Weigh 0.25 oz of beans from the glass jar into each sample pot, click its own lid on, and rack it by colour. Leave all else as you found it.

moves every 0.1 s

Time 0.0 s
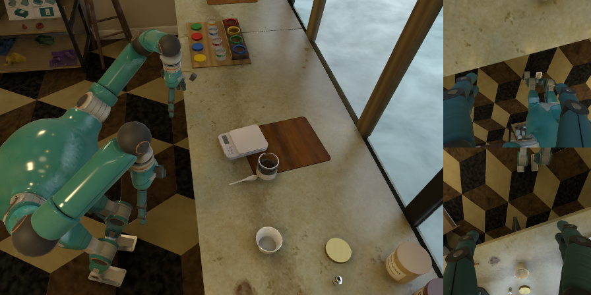C551 R456692367499600500516500599126t500425646i512574647m488574647e402669327 L459713482499600500484500401126t500575645i512426647m488426647e424689537

hold
R500498500 L500498500
R499492500e498493501 L499492500e498492500
R498484500e497485501 L499485500e497484500
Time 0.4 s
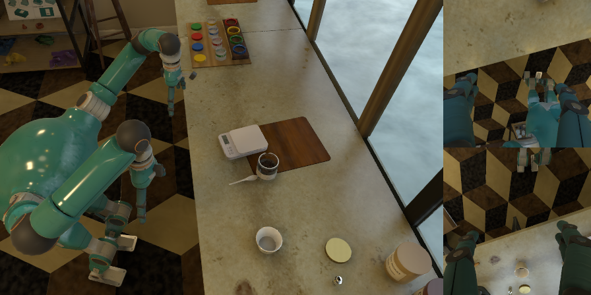C551 R456689367499600500516500599126t500425646i512574647m488574647e402668328 L459711482499600500484500401126t500575645i512426647m488426647e424688537

R498478501500500499500e497479502 L499478500500500499500e497479500
R499474501e497477504 L499474500e498478498
R499472500e497476506 L499473500e499478498
R499474500e496476505 L499474500e498477498
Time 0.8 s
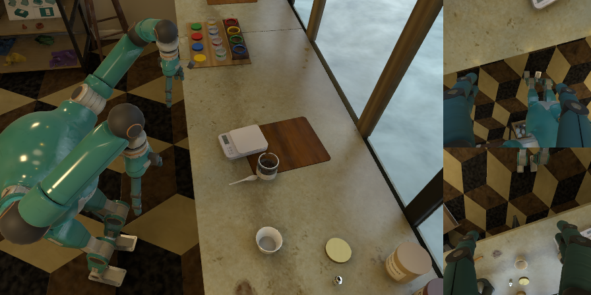C551 R455678367500600500516500599126t500425646i512574647m488574647e401658329 L458699482500600500484500401126t500575645i512426647m488426647e423679536

R499477500500500499500e497477503 L500477500500500499500e497478499
R499478500e497478503 L500478500e497479500
R499478500e497478503 L499479500e497479500
R499479500e497478503 L499479500e497479500
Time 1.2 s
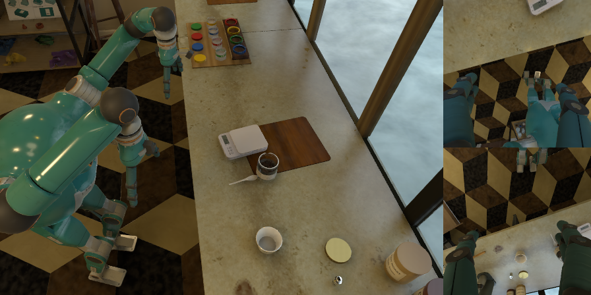C551 R454668367501600500516500599126t500425646i512574647m488574647e399648331 L458689482501600500484500401126t500575645i512426647m488426647e421669536

R500479500e497478504 L500479500e496479499
R500479500e497479505 L500479500e496479499
R500480500e496479505 L500480500e496480499
R501482500e496480506 L500482500e496481498
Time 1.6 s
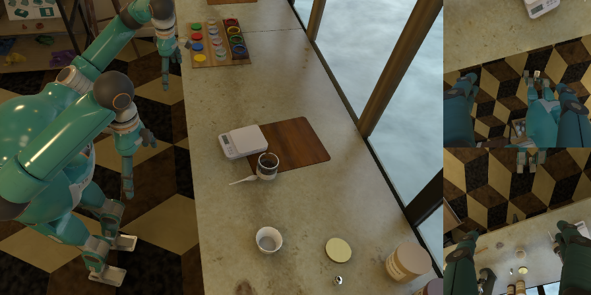C551 R454658367501600500516499599126t500425646i512574647m488574647e397639333 L458680482501600500484500401126t500575645i512426647m488426647e420659535

R503487500e497482507 L502486500e496483498
R504495499500500501500e498486506 L503494500500500501500e496486498
R505502499500500502500 L504502499500500502500e498495500
R504504499 L503504499
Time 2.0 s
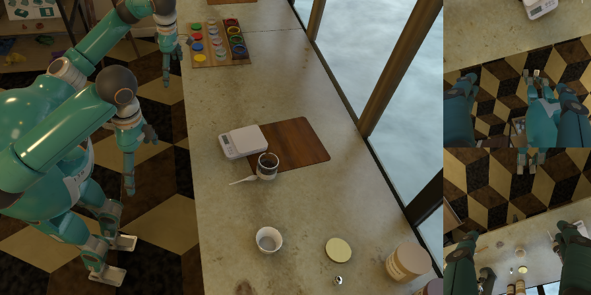C551 R456657367499600500516500599126t500425646i512574647m488574647e396633336 L459678482499600500484500401126t500575645i512426647m488426647e418653534

hold
hold
hold
hold
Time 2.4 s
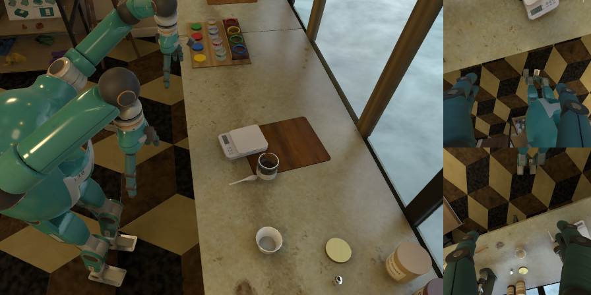C551 R456657367499600500516500599126t500425646i512574647m488574647e397633336 L459678482499600500484500401126t500575645i512426647m488426647e419654534

hold
hold
hold
hold
hold
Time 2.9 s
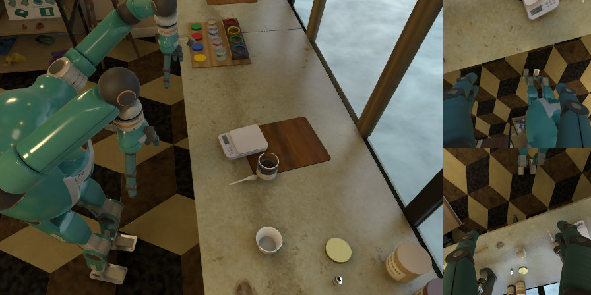C551 R456657367499600500516500599126t500425646i512574647m488574647e397633336 L459678482499600500484500401126t500575645i512426647m488426647e419654534

hold
B502504504
B506510512
B509517520
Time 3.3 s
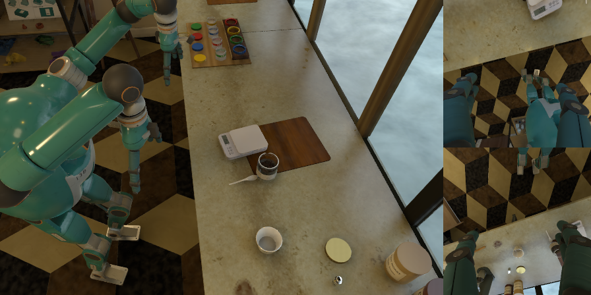C551 R459657371499600501514499599126t500425646i512574647m488574647e399633338 L459678486499600501487500401126t500575645i512426647m488426647e419654537

B512524527
B515529532
B517532536
B518534538
